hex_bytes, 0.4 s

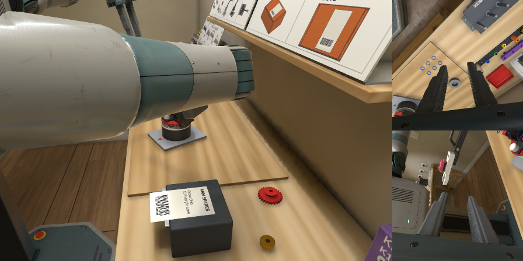R -123 199 565, -66 33 67, 36 93 -9, 36. L -245 170 1121, 24 97 0, 41 -10 91, 36. Camera 433, 0 47 88, 100 0 0

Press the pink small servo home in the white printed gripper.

9F17C2A11A6D9BF9AFB77AA0A898446E370C908B7C
